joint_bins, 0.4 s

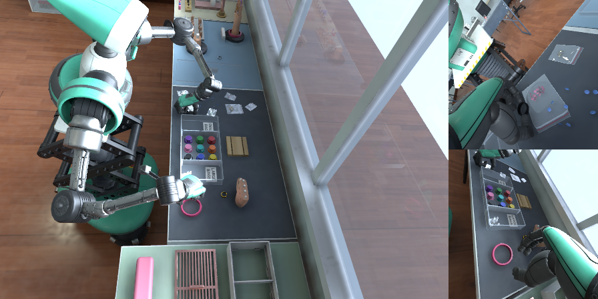R joints 3 60 42 111 98 -100 -42, 401 -417 916, 0 0 -100, 59 81 0, 30, tips 16 24 124, 23 69 125, 6 70 125, -10 40 66, -21 39 60. L joints 90 40 -91 106 111 -98 -123, 366 106 758, -1 -12 -99, 99 -14 0, 13, tips 17 -26 106, 17 -66 107, 6 -43 74, -10 -40 66, -21 -39 60. Torso joints 153. Base. Camera 398 -930 1827, 11 62 -78, 99 0 14

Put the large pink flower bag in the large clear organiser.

128 128 129 128 128 128 128 81 128 128 128 128 128 128 128 128 128 128 128 128 128 128 128 134 130 135 134 137 121 135 0 128 124 126 129 132 125 128 128 126 128 128 126 128 128 126 128 128 128 128
